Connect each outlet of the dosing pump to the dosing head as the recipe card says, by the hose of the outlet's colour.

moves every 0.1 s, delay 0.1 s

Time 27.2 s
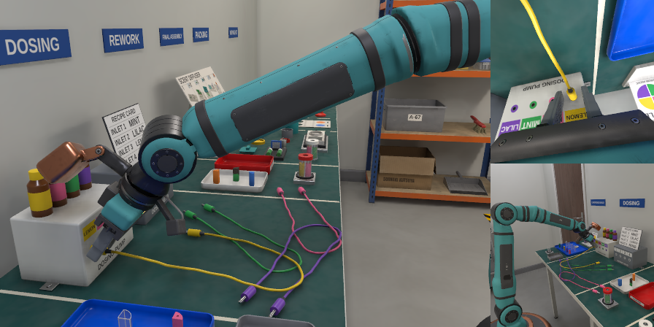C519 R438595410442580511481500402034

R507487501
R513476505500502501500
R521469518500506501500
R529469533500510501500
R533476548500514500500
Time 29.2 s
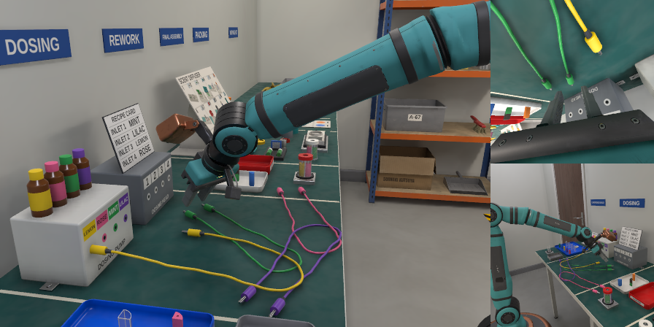C519 R471597470457579542430499429034

hold
hold
R499505502
R497512504500501500500
R495519506
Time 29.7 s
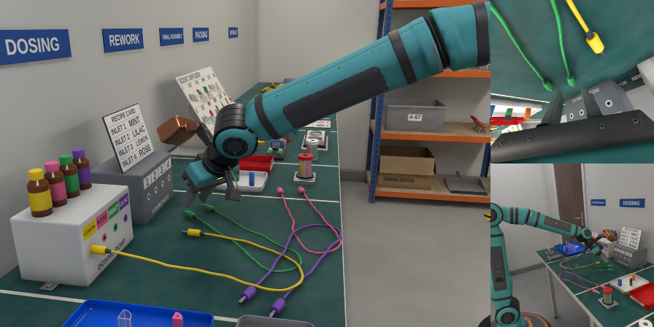C519 R471598471457580542429499429034

R494523506500502499500
R496520505
R497516503
R499509502
R500504501
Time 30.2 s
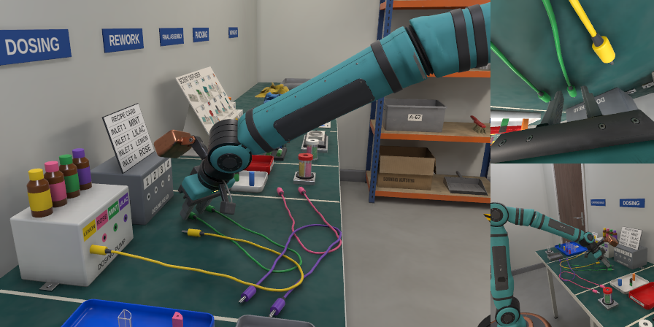C519 R469607473458580543428500431034

hold
hold
hold
R501498499500500500466
hold
hold
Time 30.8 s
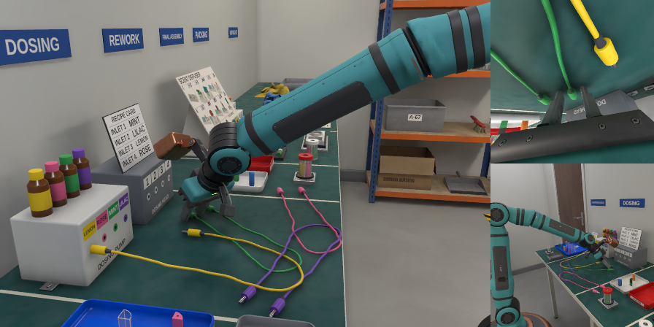C519 R469607473459580543428500431014

hold
hold
hold
R501492499
R501479497500499500500
R501464489500496500500
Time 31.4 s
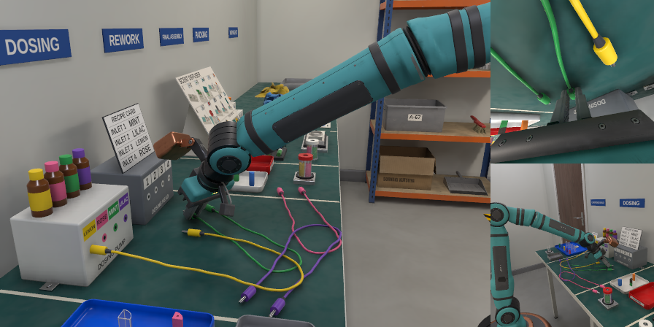C519 R469607473459580543428500431013

R501451479500492500500
R499447465500488500500
R497448454500484501500
R492458443500480501500
R487469437500478501500
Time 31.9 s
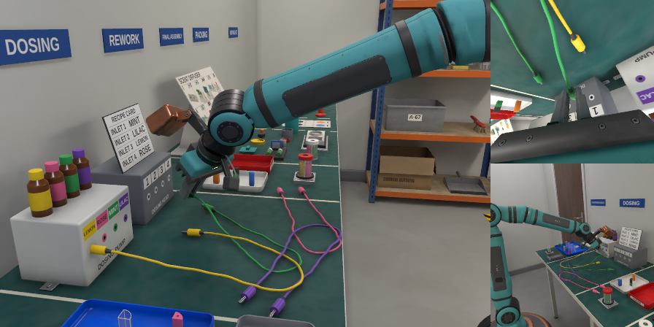C519 R468587460452580536440500420013

R480483434499477500500
R474494435499476500500
R468507440499476500500
R464518447499476501500
R464525459499479501500
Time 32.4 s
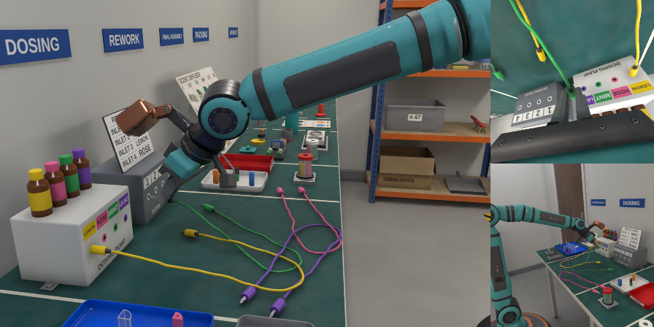C519 R459585438444580522465501406013

R469530474499485501500
R477525487
R487517495500496500500
hold
hold
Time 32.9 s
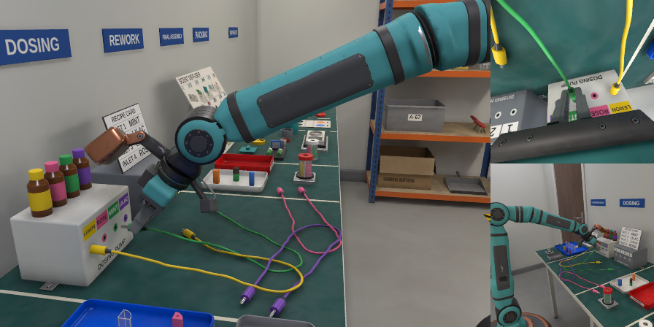C519 R449594429441580511481500402013

hold
hold
R497499500
R492499501
R487499502
R484499502
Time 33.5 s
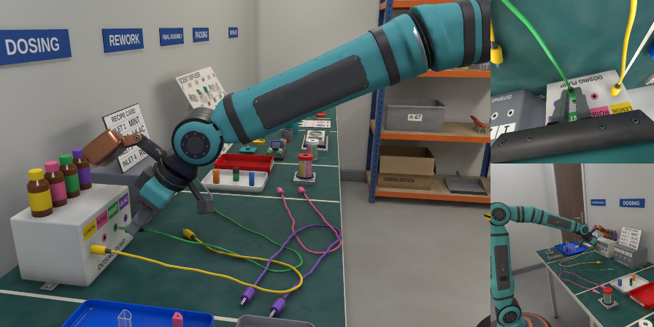C519 R447595430441580511481500402013

R484498503
R484498503
R482499503
R483499503500500502500
R484499503
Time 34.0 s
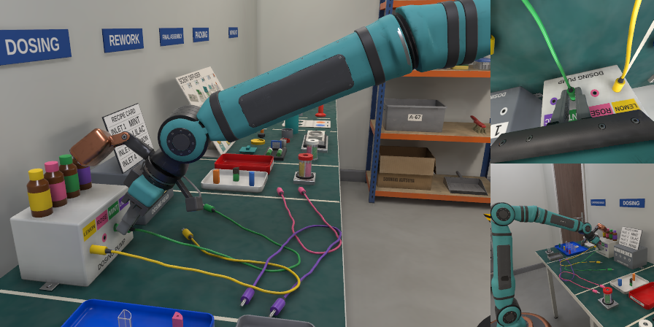C519 R443594430443582511481500402013

R489499502
R495499501
R500499499
R501499499
hold
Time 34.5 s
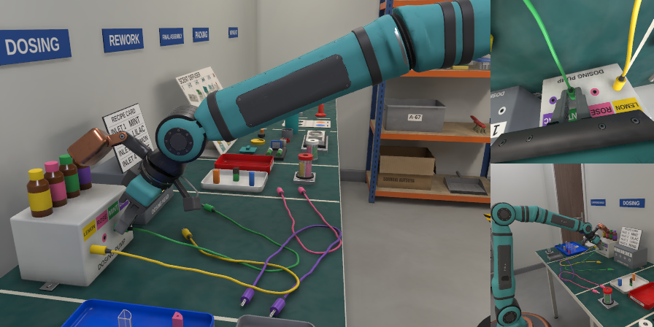C519 R442594431442581511481500402013

hold
hold
R500499500500500501521
hold
hold
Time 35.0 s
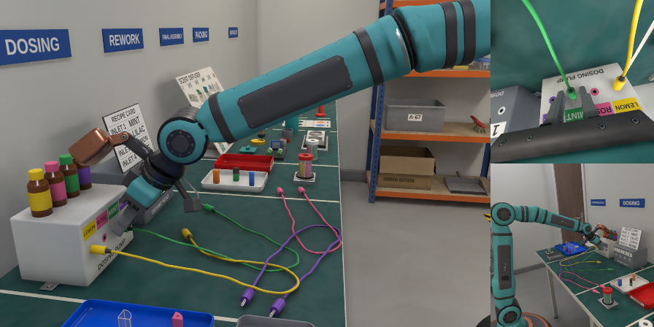C519 R442595430441580511481500402034

hold
R506491500
R511480502500501500500
R522470511500505500500
R533467525500510500500
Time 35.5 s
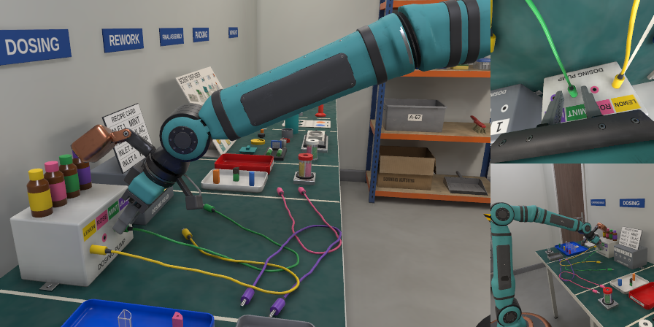C519 R443592431441580512480500402034

R541473540500515500500
R546482552500519501500
R548491558500521500500
R549496561500522500500
R549502562501523500500
